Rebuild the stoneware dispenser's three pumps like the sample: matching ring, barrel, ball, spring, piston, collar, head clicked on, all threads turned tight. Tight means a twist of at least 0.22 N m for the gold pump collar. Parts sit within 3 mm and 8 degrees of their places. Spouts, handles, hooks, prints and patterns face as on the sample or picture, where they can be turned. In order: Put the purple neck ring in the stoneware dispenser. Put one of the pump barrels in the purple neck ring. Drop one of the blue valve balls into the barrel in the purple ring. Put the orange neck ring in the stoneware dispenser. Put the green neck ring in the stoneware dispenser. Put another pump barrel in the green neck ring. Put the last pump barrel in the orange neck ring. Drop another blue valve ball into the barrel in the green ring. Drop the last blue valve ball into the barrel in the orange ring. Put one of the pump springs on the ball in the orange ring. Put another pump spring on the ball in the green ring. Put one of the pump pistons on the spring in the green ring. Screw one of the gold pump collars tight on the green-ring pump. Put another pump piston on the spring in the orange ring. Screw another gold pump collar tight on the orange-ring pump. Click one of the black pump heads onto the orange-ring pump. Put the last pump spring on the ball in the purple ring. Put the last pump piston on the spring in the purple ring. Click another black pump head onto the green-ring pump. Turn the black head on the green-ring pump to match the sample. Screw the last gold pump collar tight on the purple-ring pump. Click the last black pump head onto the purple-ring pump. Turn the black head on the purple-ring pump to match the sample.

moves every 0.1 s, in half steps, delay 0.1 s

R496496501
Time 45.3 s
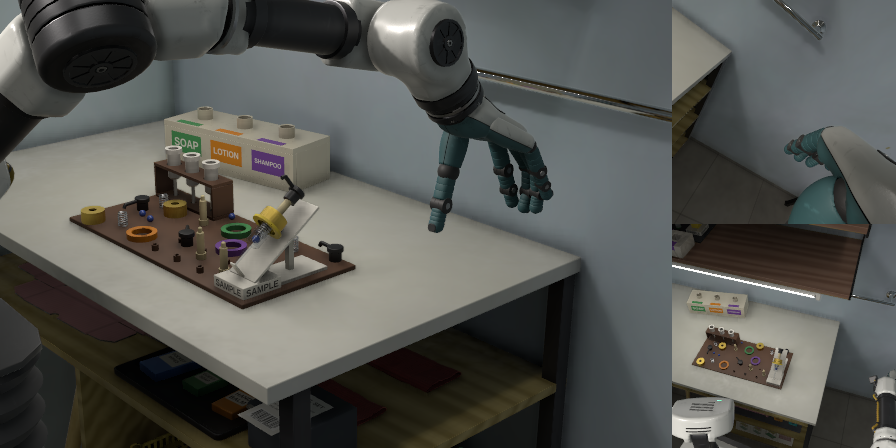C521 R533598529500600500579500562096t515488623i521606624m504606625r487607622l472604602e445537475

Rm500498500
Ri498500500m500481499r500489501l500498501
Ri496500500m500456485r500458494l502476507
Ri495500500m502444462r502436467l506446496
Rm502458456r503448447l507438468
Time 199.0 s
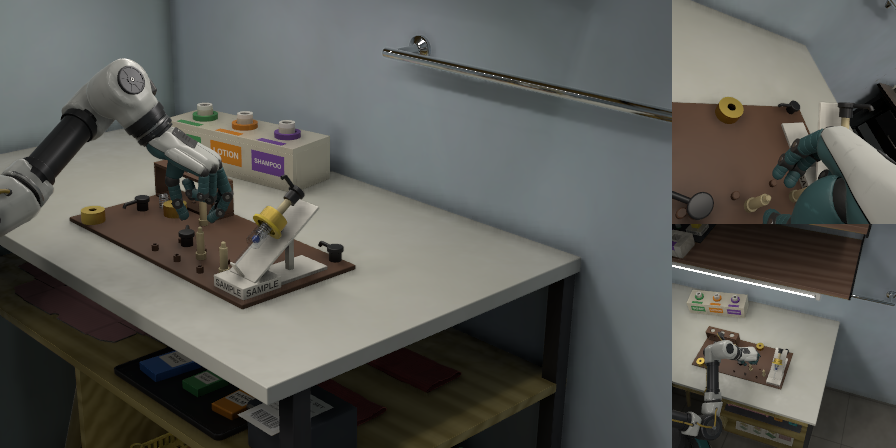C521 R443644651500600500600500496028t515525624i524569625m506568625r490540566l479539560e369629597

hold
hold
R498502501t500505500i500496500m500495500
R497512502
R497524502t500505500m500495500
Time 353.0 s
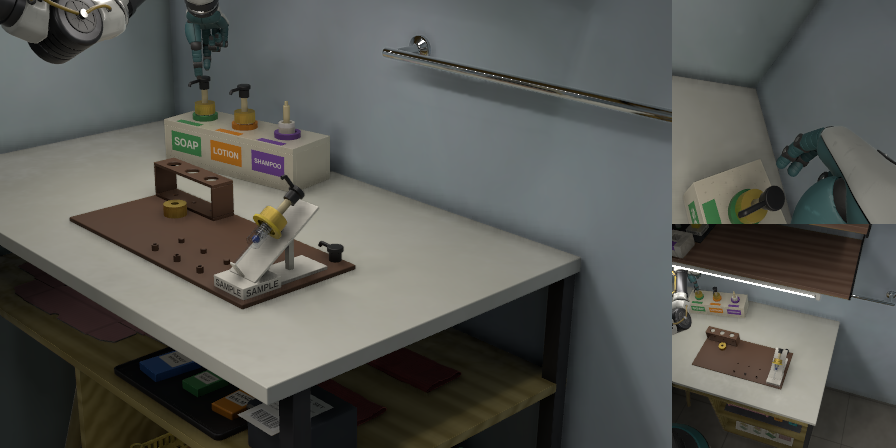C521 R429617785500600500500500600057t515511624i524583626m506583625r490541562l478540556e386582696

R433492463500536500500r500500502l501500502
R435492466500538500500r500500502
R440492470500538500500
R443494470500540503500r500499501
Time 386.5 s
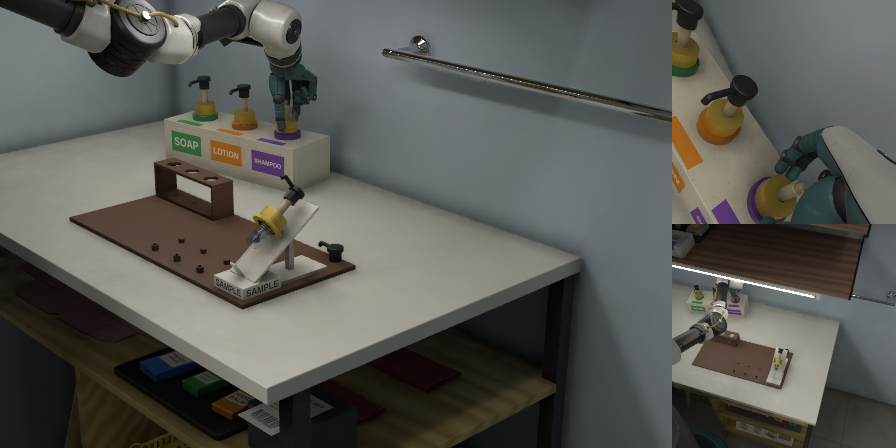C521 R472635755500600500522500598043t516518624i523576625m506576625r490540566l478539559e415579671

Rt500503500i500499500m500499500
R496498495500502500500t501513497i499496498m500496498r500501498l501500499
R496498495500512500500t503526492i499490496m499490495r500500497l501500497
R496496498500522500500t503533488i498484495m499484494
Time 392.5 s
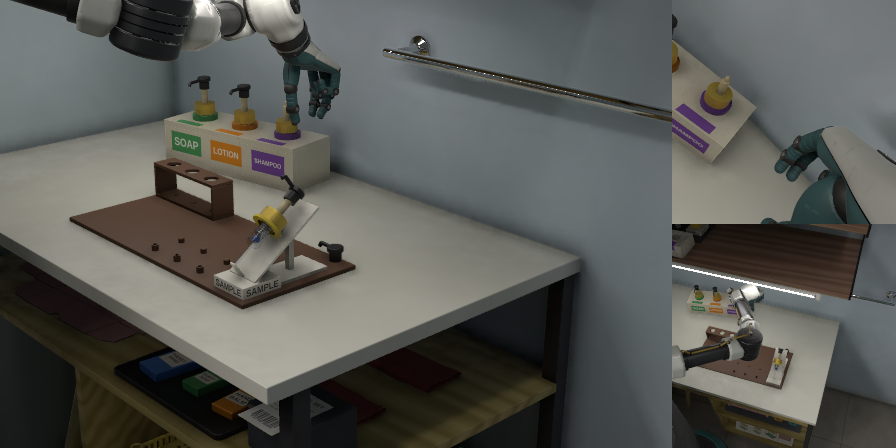C521 R485621709499600499560501580045t514517625i524577625m506577625r490540566l478539559e433563618

B500500429
B500500435
B500500447
B500500460
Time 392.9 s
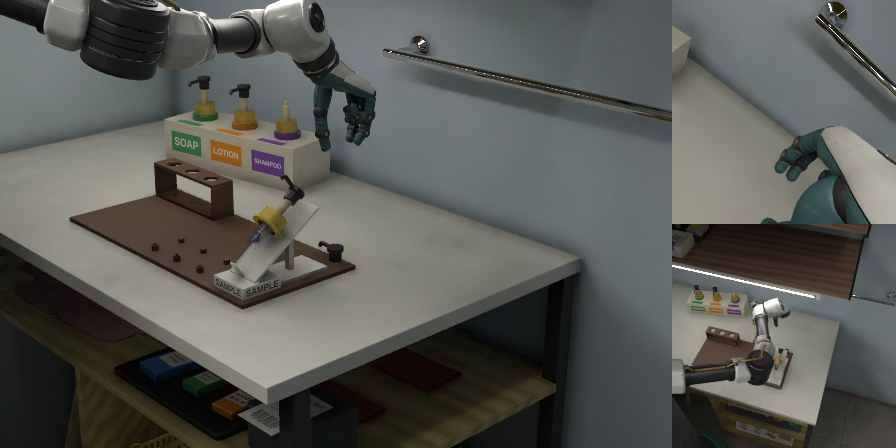C521 R498621671499600499575501566045t514517625i524577625m506577625r490540566l478539559e429563592

B500500475
hold
hold
hold
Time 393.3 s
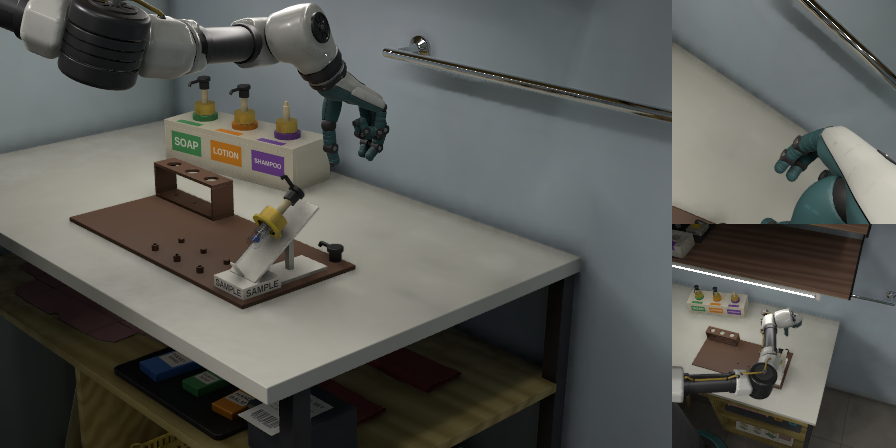C521 R501621655499600500580501560045t514517625i524577625m506577625r490540566l478539559e425563583

hold
hold
R496506498500496500500t501503500i500497500m500498500
R493516498500492500500t501505499
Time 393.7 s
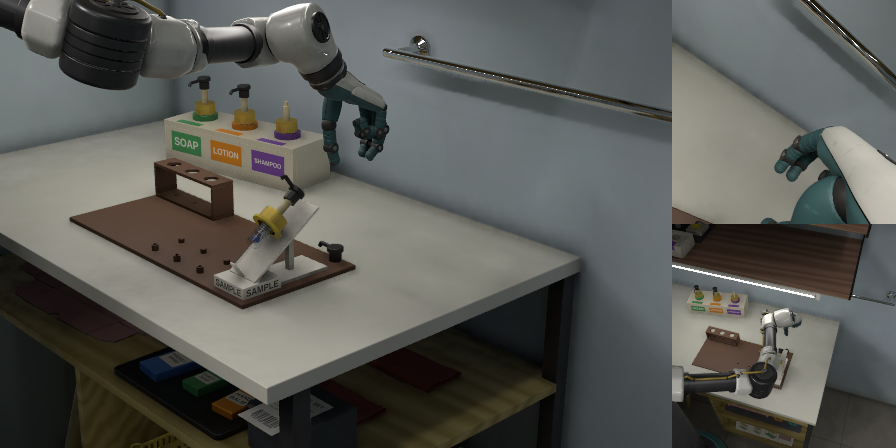C521 R501621655499600499580501560045t514517625i524577625m506577625r490540566l478539559e426563583

R492534496500484500500t501516497i499492499m500493498r500500498l501500499
R491546494500474500500t500506499i500497499m500497499r500501500l501500500
R491556494498468501500t501514497i499493498m500493498r500501498l500500498
R491554494498466501500t500493501i501503500m500501501r500500501l500500501
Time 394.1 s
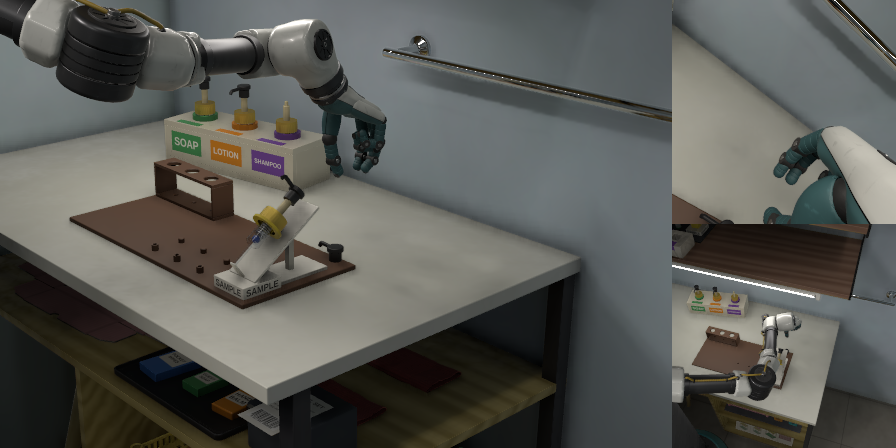C521 R500627655499600499573502568028t515528623i523570625m506571624r490540565l479539559e424568584

R492552496498466501500
R492552496499464498500t499490502i501504501
R493554498499466498500
R494554499499468498500
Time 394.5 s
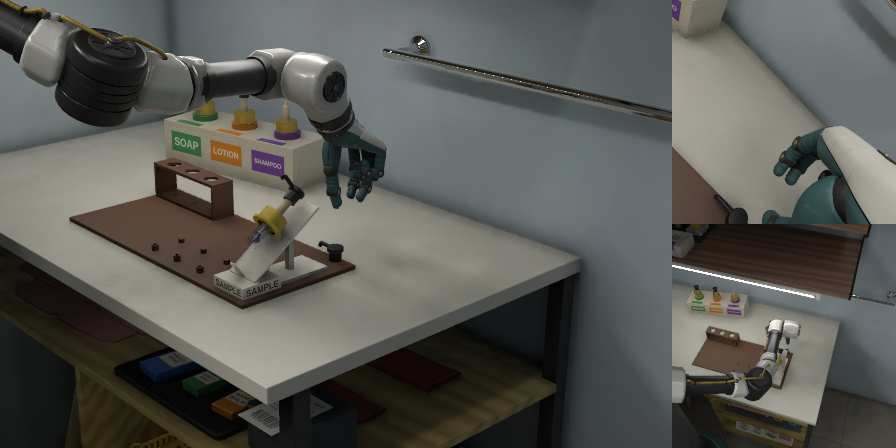C521 R500637654498600498558503581033t515523624i524572625m506572625r490540565l479539559e422576589

R496542501498476501500
R496528501498484501500
R496512501
hold
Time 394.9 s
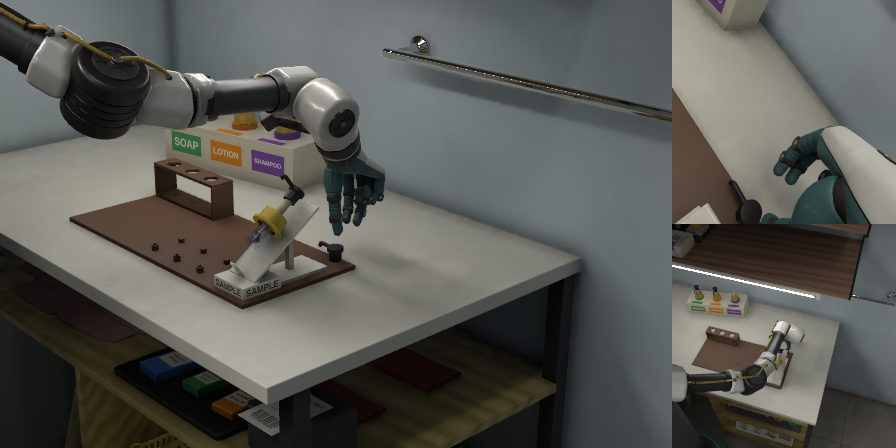C521 R499648654498600497540504591036t515521624i524573625m506572625r490540566l479539560e421582598

hold
hold
hold
R495498496
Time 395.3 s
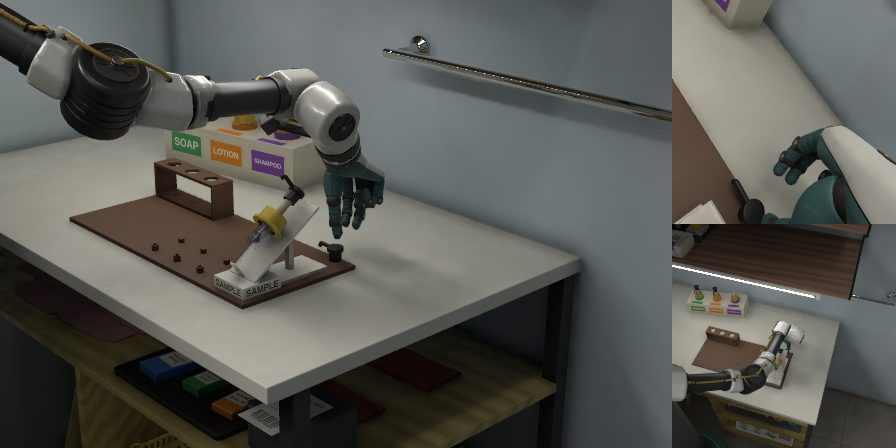C521 R499649654498600497540504592036t515521624i524573625m506572625r490540566l479539560e421582599

R490502493
R486508488
R483514483
R482518486
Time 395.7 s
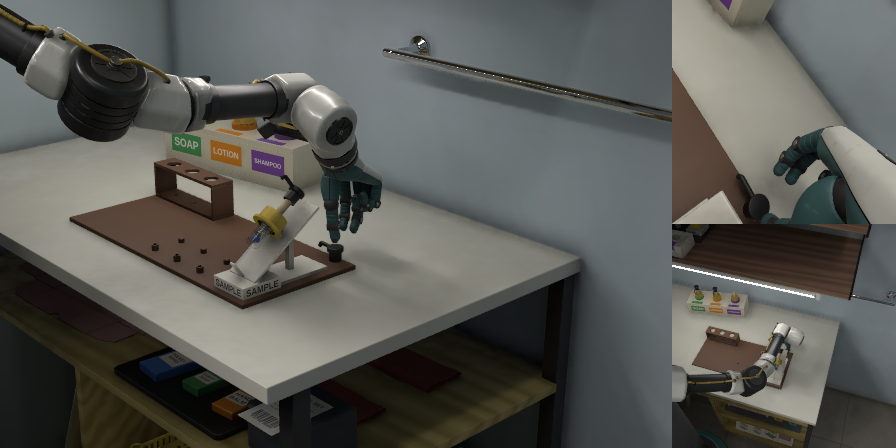C521 R498650653499600497540504592036t515521624i524573625m506572625r490540566l479539560e421582596

R484520489
R488518494
R492512496
R494506499
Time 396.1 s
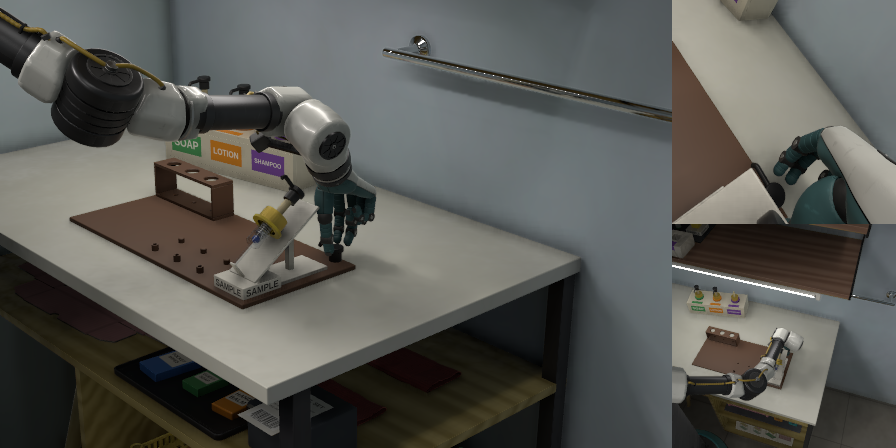C521 R496655650499600497540504592036t515521624i524573625m506572625r490540566l479539560e420583594

hold
hold
hold
Rt500506500i500496500m500496500
R497494500
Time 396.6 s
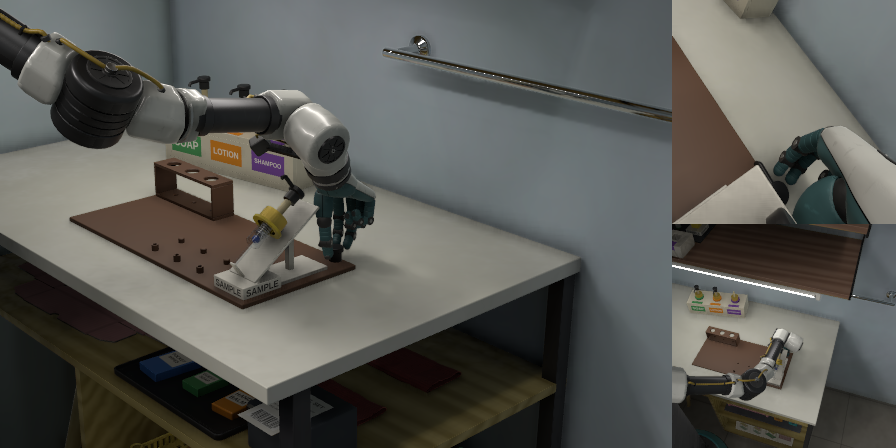C521 R496656650498600497540504592036t515521624i524573625m506572625r490540566l479539560e419584594

Rm500496500
Rt500504500i500496500m500496500
Rt500504500m500496500
Rt500504500i500496500m500496500
